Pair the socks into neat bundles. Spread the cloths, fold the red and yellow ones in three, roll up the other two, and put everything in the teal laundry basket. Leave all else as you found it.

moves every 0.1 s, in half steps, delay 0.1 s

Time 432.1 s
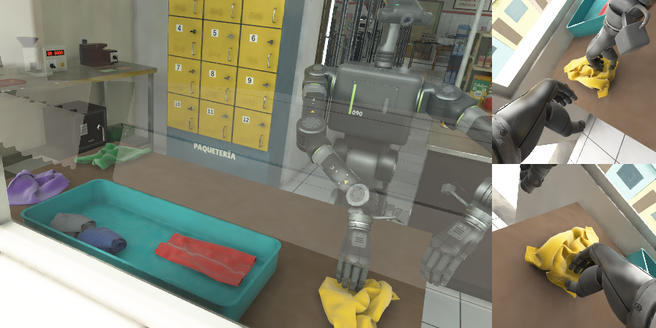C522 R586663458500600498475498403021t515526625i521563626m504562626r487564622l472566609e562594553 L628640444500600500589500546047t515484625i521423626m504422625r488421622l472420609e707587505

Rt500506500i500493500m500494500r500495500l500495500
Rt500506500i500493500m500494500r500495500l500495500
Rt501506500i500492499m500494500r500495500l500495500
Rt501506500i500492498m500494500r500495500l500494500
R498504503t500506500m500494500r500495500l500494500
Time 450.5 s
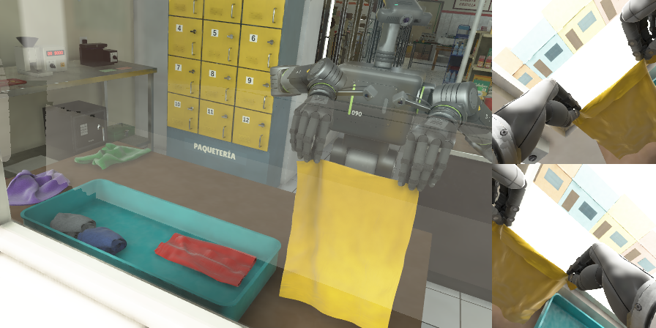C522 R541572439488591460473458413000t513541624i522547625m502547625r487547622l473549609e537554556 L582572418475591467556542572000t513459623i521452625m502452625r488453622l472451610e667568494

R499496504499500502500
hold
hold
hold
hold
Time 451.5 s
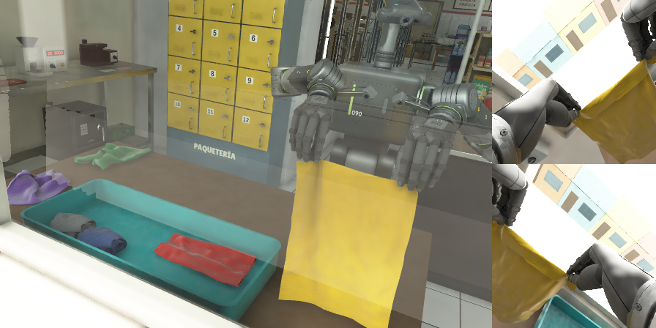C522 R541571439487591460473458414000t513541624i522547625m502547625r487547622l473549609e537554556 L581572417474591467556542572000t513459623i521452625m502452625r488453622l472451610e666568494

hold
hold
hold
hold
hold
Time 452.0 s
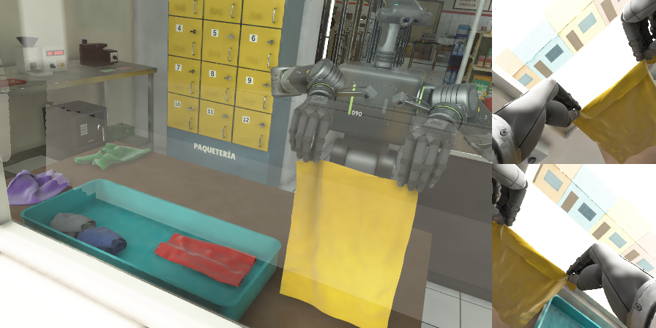C522 R541571439487591460473458414000t513541624i522547625m502547625r487547622l473549609e537554556 L582572417474591467556542572000t513459623i521452625m502452625r488453622l472451610e666568494

hold
hold
hold
hold
hold
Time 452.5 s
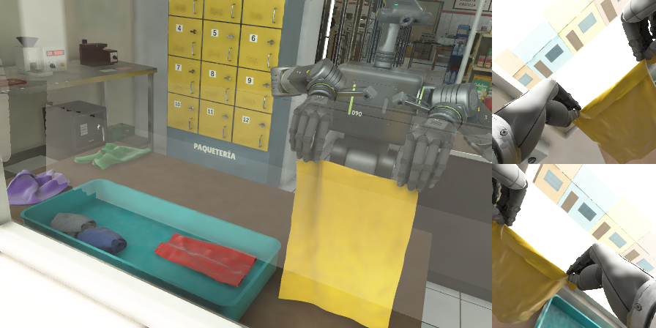C522 R541571439487591460473458414000t513541624i522547625m502547625r487547622l473549609e537554556 L582572417474591467556542572000t513459623i521452625m502452625r488453622l472451610e666568494

hold
hold
hold
hold
hold
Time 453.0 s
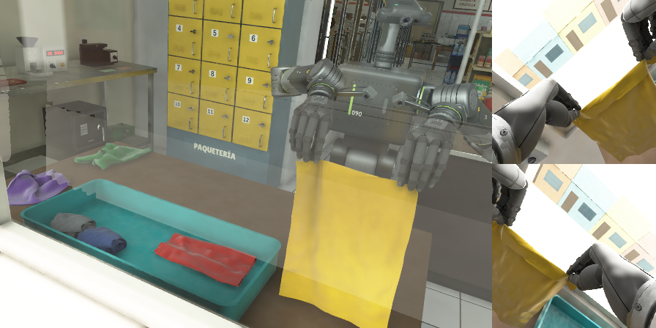C522 R541571439487591460473458414000t513541624i522547625m502547625r487547622l473549609e537554556 L582572417474591467556542572000t513459623i521452625m502452625r488453622l472451610e666568494

hold
hold
hold
hold
hold
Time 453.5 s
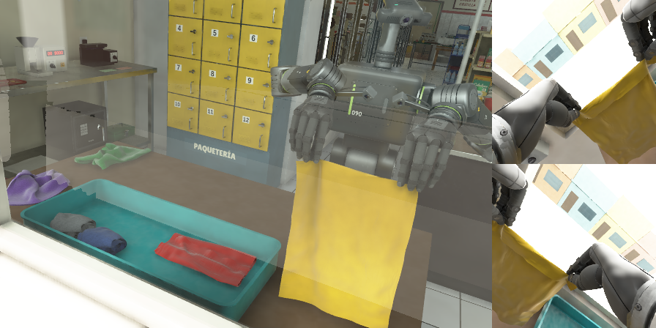C522 R541571439487591460473458414000t513541624i522547625m502547625r487547622l473549609e537554556 L582572417474591467556542572000t513459623i521452625m502452625r488453622l472451610e666568494

hold
R503510509 L503508509
R506524516 L506520516
R509538526501500498500 L512536525501500498500
R512546532 L514546533
R516550537502502497500 L516552537501500498500
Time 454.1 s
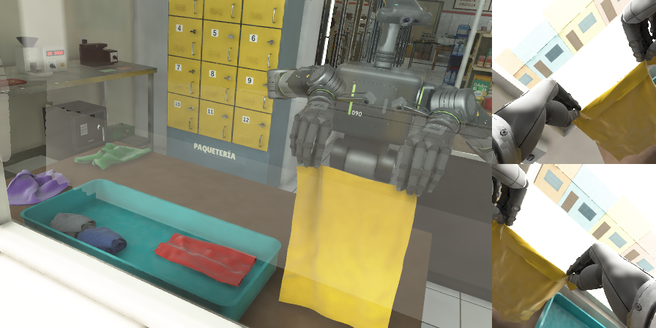C522 R542576441487591460473458413000t513541624i522547625m502547625r487547622l473549609e534557557 L583576420474591467556542572000t513459623i521452625m502452625r488453622l472451610e670572494

R517550538504502498500 L516548540503500499500
R519548540504500498500e474518516 L518546541504500498500
R520546542506500499500e476518518 L520544542505500496500
R520542545506500499500e479522517 L520542545505500496500
R520540545507500497500e482524517 L520540545505500496500
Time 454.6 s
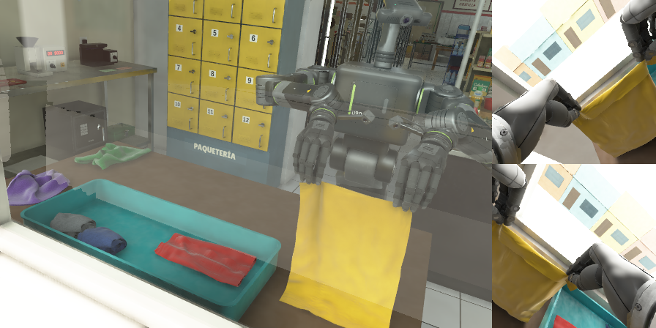C522 R547589451488592463471461413000t513541624i522547625m502547625r487547622l473549609e526564562 L588589430476592469556539573000t513459623i521452625m502452625r488453622l472451610e680581496

R522542546507500497500e482520517 L522542546505500496500
R522542546506500499500 L522542546505500496500
R524540547506500499500 L522540546505500496500
R521538548507500497500 L524538547505500496500
R522540549507500497500 L522538549505500496500
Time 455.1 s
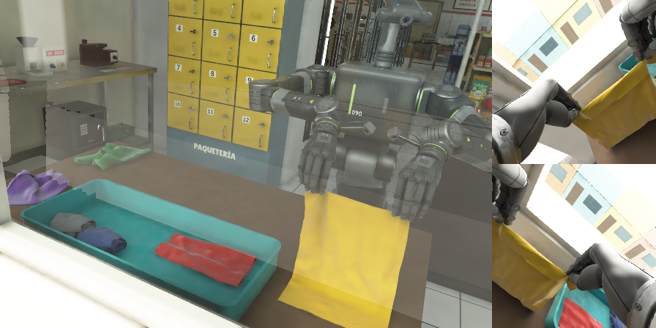C522 R553601462489594467471465411000t513541624i522547625m502547625r487547622l473549609e521570566 L594601441479594473557534574000t513459623i521452625m502452625r488453622l472451610e689587499

R521540548507500497500 L521538548505500496500
R522540546507498497500e489516512 L522538546506500494500e529508510
R522538546507500497500e490514510 L521540548506502494500
R522538546507500497500e493516510 L522538546506502494500
R524540547507500497500 L522538546506500494500
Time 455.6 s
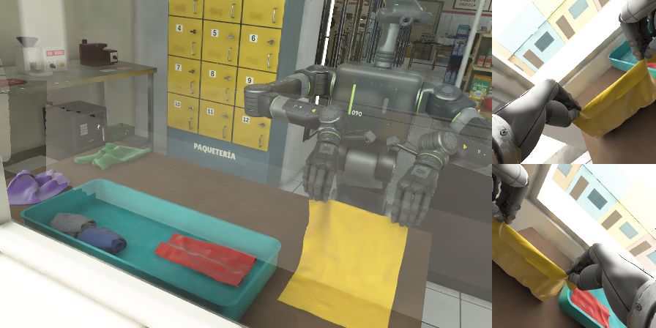C522 R559611474491596472470471409000t513541624i522547625m502547625r487547622l473549609e518575570 L600611453482596477559529576000t513459623i521452625m502451625r488453622l472451610e698590502

R524538547507500497500 L522538546505500496500
R521538548508500498500 L522540549505500496500
R522536546508500498500 L522538549506500494500
R524538547507500497500t507535481 L522536546506500494500
R524538547507500497500e497518508 L522536546506500494500
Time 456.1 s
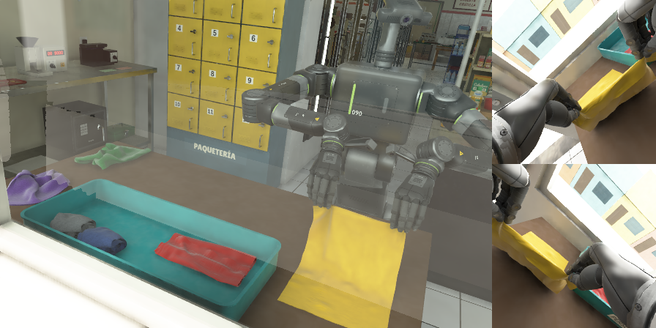C522 R566622486493598479470478407000t513541624i522547625m502547625r487547622l473549609e517580573 L606622465486597482560523577000t513458623i521452625m502451625r488453622l472451610e705593506

R522538549507500497500e498516506 L522536549506500494500
R522536549508500498500 L522536549506500494500
R524536547509500497500 L522536549509500494500
R524536547509500497500 L522536549509500494500
R524536547511500498500 L522536549509500494500
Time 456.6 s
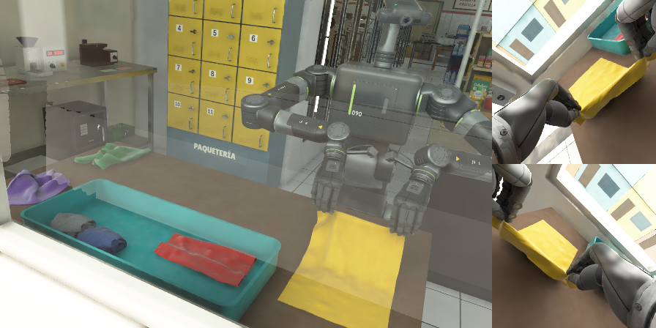C522 R572633498496599485470485406000t513541624i522548625m502546625r487547622l473549609e517586575 L613632477491599488561515578000t513458623i521452625m502451625r488453622l472451610e711596510

R522538549511500498500 L522538549508500491500
R522536549509500497500e504518505 L522536549508500491500e517500511
R524534550509500497500e504516505 L522534549509500494500
R522530549509500497500e505518503 L524532550509500494500
R526532551511500495500e507522504 L524530550509500494500
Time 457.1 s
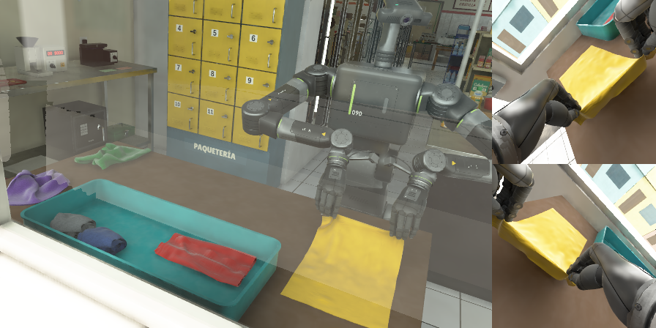C522 R579642511498600494469494405000t513543623i522548625m503545624r487547622l473549609e518591576 L619642489496600496561506579000t513458623i521452625m502451626r488453622l472451610e715597514

R526528551511500495500 L523528552509500494500
R526526551512500496500 L525524553508500491500
R525524553512500496500 L526524554508500491500
R524520550511500498500 L524518547509500494500
R521516543509500497500 L520516542509502494500
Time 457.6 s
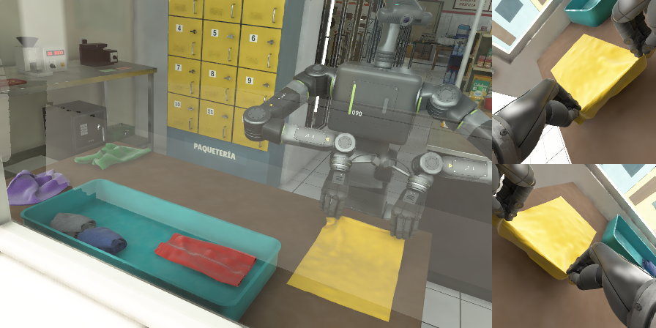C522 R586650524502600504469505405000t513543623i522548625m503545624r487547622l473549609e520597577 L626650503503600503561496579000t512458623i521452625m502451626r488453622l472451610e719598517

R516512533507500497500 L515512534506502494500
R509506523506500499500e503502499 L510506524503500495500
R504502512503500499500e502498497 L504502512
hold
hold
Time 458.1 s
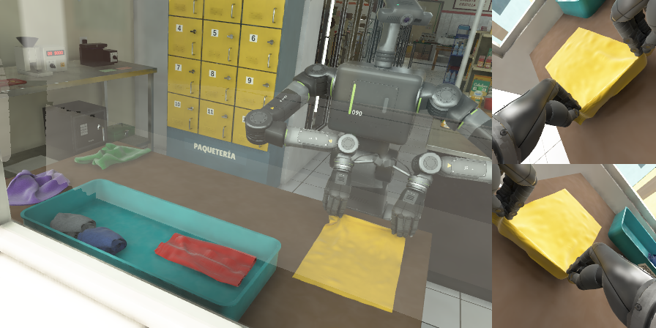C522 R590653532503599510469511405000t513543623i522548625m503545624r487547622l473549609e521600578 L630653510506599508561490579000t512457623i521452625m502451626r488453622l472451610e721598519

hold
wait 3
R496500499
hold
hold
R499498502
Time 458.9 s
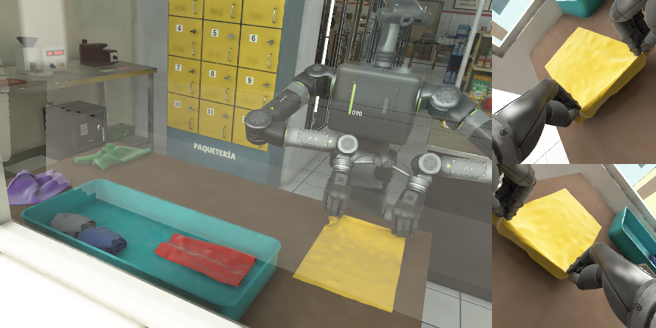C522 R590653531503599510469511405000t513543623i522548625m503545624r487547622l473549609e521600578 L630653510507599508561490579000t512457623i521452625m502451626r488453622l472451610e721599519

hold
R499500502 L499500502
R499506502 L499506502
R500512500 L497512501
R498516499 L497518498
R498520496497500501500 L496520495499500502500
R495520497494500501500 L494520494498500503500
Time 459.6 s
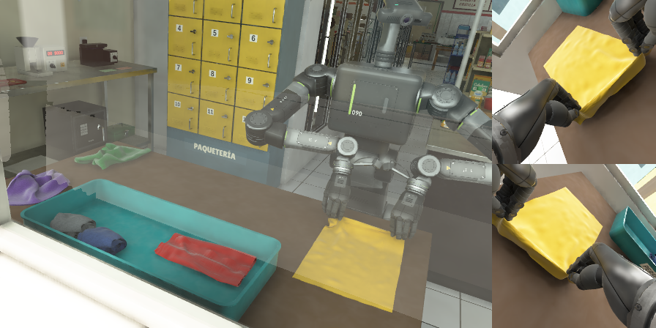C522 R590656531503599510469511405000t513543623i522548625m503545624r487547622l473549609e521601578 L630656510507599508561489579000t512457623i521452625m502451626r488453622l472451610e721600519

R495518497492500502500 L494520494494500506500
R494516494488500504500 L494518494490500508500
R496514495488500504500 L496512495490500508500
R497510498491500503500 L497508498491500506500
R496506499494500501500
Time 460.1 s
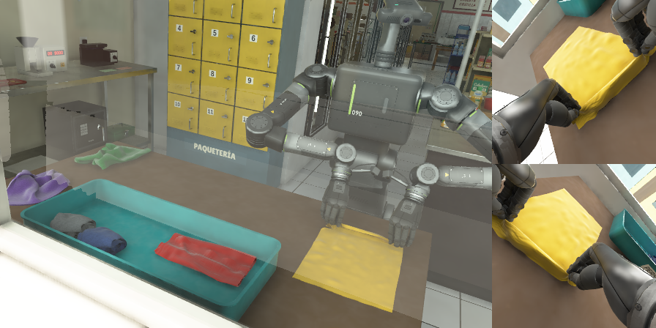C522 R589661529501600502470502405000t513543623i522548625m503545624r487547622l473549609e522604580 L629661508501600503561497579000t512458623i521452625m502451626r488453622l472451610e722602522

hold
R497502501 L498498499499500502500
hold
hold
hold
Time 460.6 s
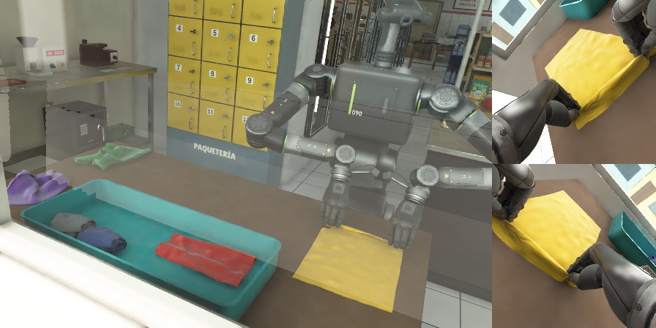C522 R589661529500600500470500405000t513543623i522548625m503545624r487547622l473549609e522604580 L629661508499600500562500579000t512458623i521452625m502451626r488453622l472451610e723602523

hold
hold
L497500501
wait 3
R499504502 L498500499
R497508501497500501500 L498504499
R496514502 L497508501497500501500
R498516503 L499510502
R498512503e503502499 L499508502
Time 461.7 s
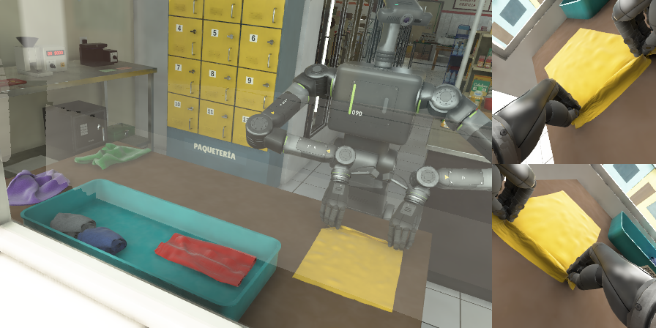C522 R588662528500600499470498405000t513543623i522548625m503545624r487547622l473549609e522605581 L629663507499600499561501579000t512458623i521452625m502451626r488453622l472451610e723603523

R499496502 L499498502
R497496501500500500500
hold
hold
hold
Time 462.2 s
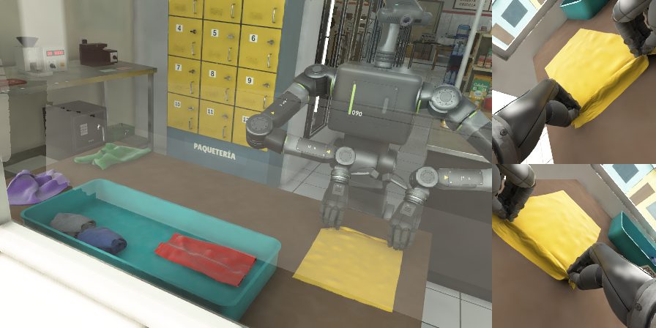C522 R588663528499600498470498405000t513543623i522548625m503545624r487547622l473549609e522605580 L628663507499600499561501579000t512458623i521452625m502451626r488453622l472451610e723603523

R499500502
R499500502t506528486i497483492m502495497r500503500l499502500 Lt506472485i498517492m503509495r499498500l499498500
Rt503507496i499501499m501510501r499511501l496513503 L499500502t504494497i500498500m502492501r498483503l497486503
R499502504t502478502i500525502m498530503r498527502l498529502 L501502503t503522502i500472503m500474501r499471502l498471502
R501502506t502465501i500536500m498539502r500536500l500531500 L501502506t503535502i500467501m500469501r499469500l501468499
R501500506t503462501i499532498m501530499r501526499l503524497 L501500506t502535501i499470498m501477499r501481498l502480498
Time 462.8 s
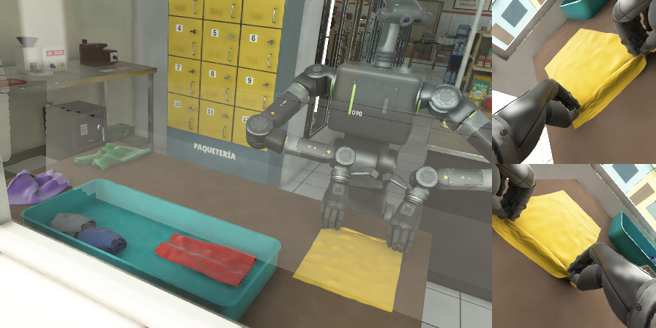C522 R589663529499600498470498405000t513542623i522555626m503556626r486559623l469563612e522605581 L629663507499600499561501579002t513460623i521444627m503441626r486437624l469436612e723603523

R501500506t501480499i499516498m503522497 L503500507t500518499i499478496m502483498r502491498l501488498
R500500507t500494499m503512497r501504499l501506498 L503500507i500491498m502488497r502494498l502494499
R500500507t499500500m502508498 L503498507i500499500m501494499r501496499
R502498508m500498501 L503498507m500500501l501499499
R502498508m499494502 L503498507i500502501m499503501
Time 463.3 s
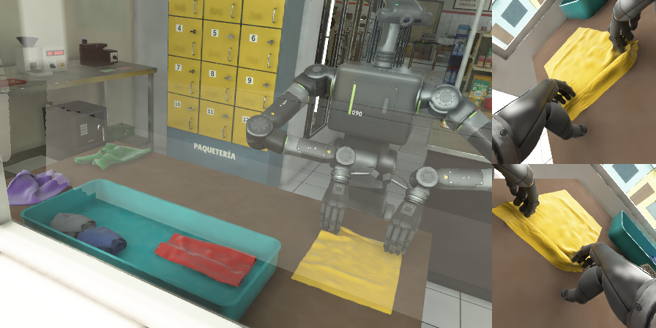C522 R589663530499600498470498405066t515508624i521586625m505592623r488586622l472588609e522606581 L630663509499600499561501579066t515492624i521412624m505411624r488415621l472412610e724603524

R502498508 L503498507
R502498508 L503498507l500500499
R500500507m499498500 L503498507
R500500507 L503498507l500500499
R499500509 L503498507l500500499
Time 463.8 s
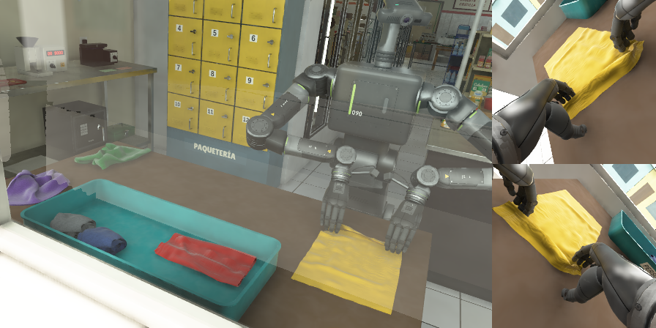C522 R590663532499600498470498405063t515508624i521586625m504586625r488586622l472588609e522606581 L631663510499600499561501579064t515493624i521414625m504414625r488414621l474417611e725602524

R500498510 L503498507l499494498
R500498507 L503498507
R501498506 L501498506
R501496506 L501496506
R501492506 L499492504l499500500
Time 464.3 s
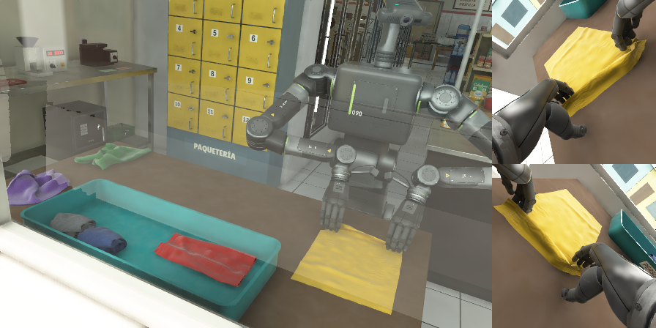C522 R590663534499600498470498405063t515508624i521586625m503585625r488586622l472588609e522607582 L632663512499600499561501579064t515493624i521414625m504414625r488414621l474416610e726602525

R501484503 L499484504
R499474502 L499474502
R497462498 L497462498l499494498
R494452494 L494450494l499494498
R490446483 L490444486
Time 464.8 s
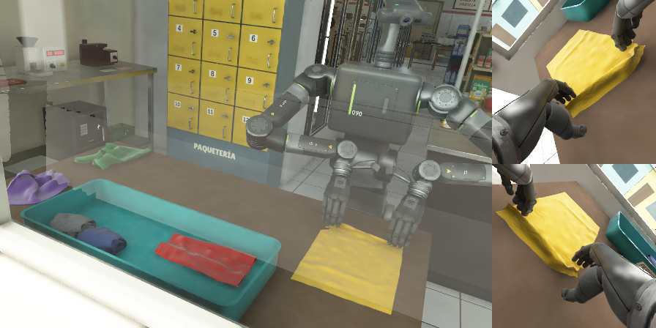C522 R591659534499600498470498405063t515508624i521586625m504585625r488586622l472588609e522605581 L632659512499600499561502579064t515493624i521414625m504414625r488414621l473418611e726600524

R484444474e490464483 L485442473
R483452472 L483452472l500500499
R490474483 L487474484
L495492497
Ll499493498
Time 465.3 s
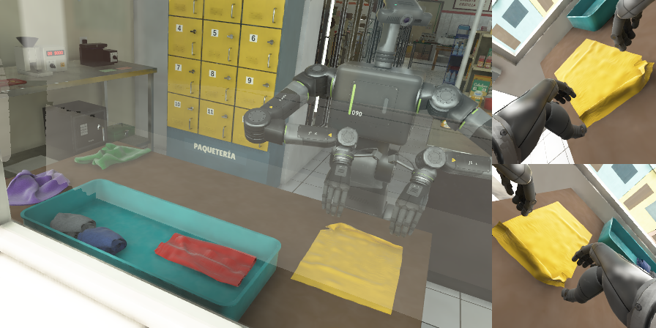C522 R588646529500600498470498405063t515508624i521586625m504585625r488586622l472588609e520599578 L629646507499600499562501579064t515493624i521414625m504414625r488414621l474419611e724597520

hold
hold
R504508498497496501500 L497508498496502502500
R508518491492492502500 L494518494494506506500l499500500
R516530484489488502500 L492532490492512509500
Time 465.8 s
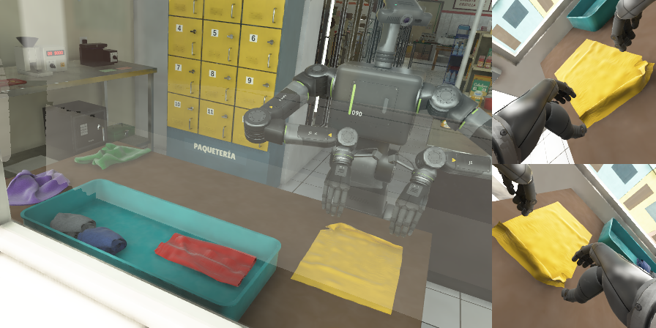C522 R588647529499600498470498405063t515508624i521586625m503585625r488586622l472588609e520599578 L629647507498600498562502579064t515493624i521414625m504414625r488414621l474415610e724597521

R521538480486484503500 L492538487489516509500
R521538480486484503500 L493538488489518509500l499494498
R518532483486486503500 L495532489489514509500l499494498
R513524487489488502500e508506498 L496524492493510507500
R508518491493492500500 L495518497494508506500
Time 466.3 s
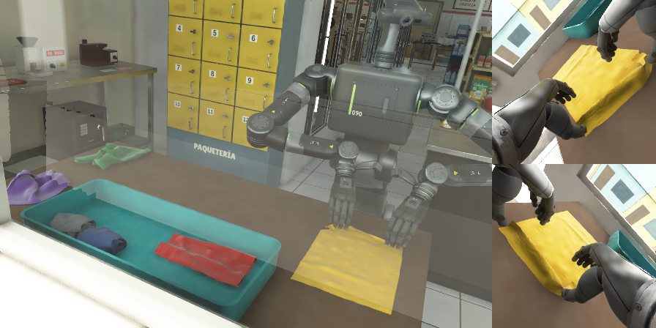C522 R593656523497599486483486402063t515508624i521586625m503585625r488586622l472588609e523603578 L627656503490599490571514569064t515493624i521414625m504414625r488414621l473416611e728598524

R503508495496496499500 L497508498l500500499
hold
hold
Ll499493498
L499498502
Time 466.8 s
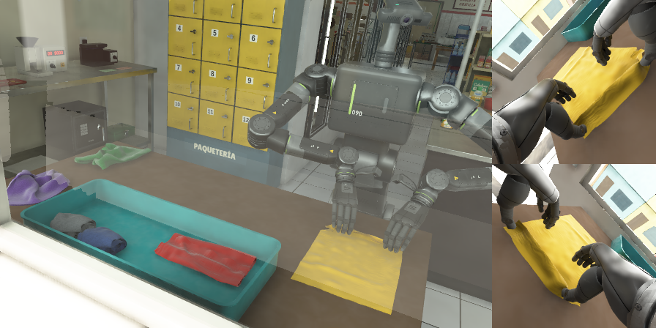C522 R594658522498598483487483402063t515508624i521586625m503585625r488586622l472588609e523604578 L627659502487598488573518566064t515493624i521414625m504414625r488414621l474419611e728598525

R499504502 L499502502
R499508502 L499508502
R499510502 L500510500l499500500
R497510501 L500510500
R497510501 L499510502
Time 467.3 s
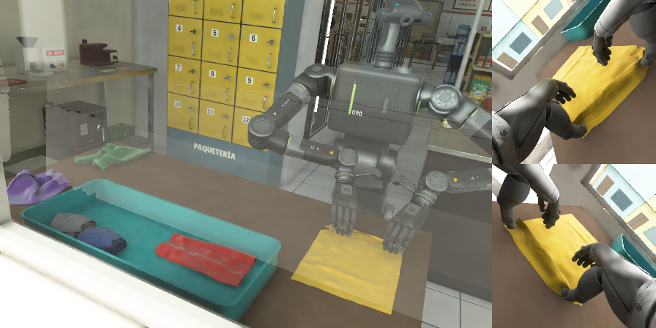C522 R594660522498598483487483402063t515508624i521586625m503585625r488586622l472588609e524605579 L627660502487598488573518566064t515493624i521414625m504414625r488414621l473417611e728599526

R497510501 L499510502l499494498
R499510502 L499508502
R499498502 L499498502t500499501
hold
R498498499 Lt501500501l500500499
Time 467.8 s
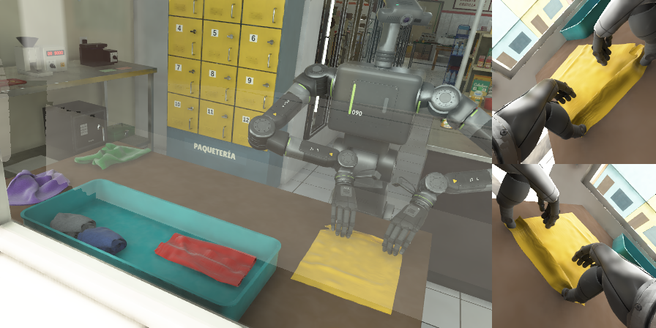C522 R594661522498599483487483402062t514508624i521586625m503585625r488586622l472588609e524606579 L627661503487598488573517566063t514492624i521414625m504414625r488414621l473416610e728599526

hold
Lt501499500
Ll499494498
L498500499
hold
R500502500
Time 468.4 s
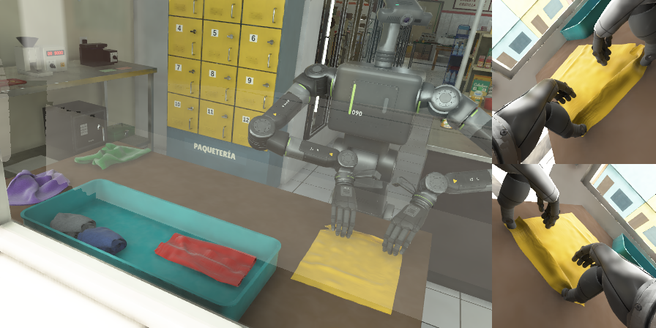C522 R594661522498598483487483402063t514508624i521586625m503585625r488586622l472588609e524606579 L627661502487598488573517566063t515492625i521414625m504414625r488414621l474417611e728599526

hold
R499502502
R497504501t501500500
hold
Rt502500500 Lt500500499
Rt502500501
L497500501
R499502504 L499500504
R502502508 L503500507
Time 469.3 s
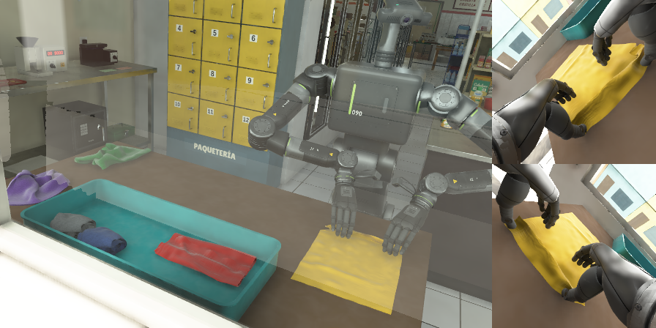C522 R594662522498599483487483402062t514508625i521586625m503585625r488586622l472588609e524606579 L627661502487598488573518566063t515492624i521414625m504414625r488414621l474416611e728599526

R503502514t502500500 L505502511t500500501
R505504518t502499500 L505502513t500501501
R504504519 L508502517
R505504518t501497500 L509504518
R505504518t501496500 L508504517t500504500
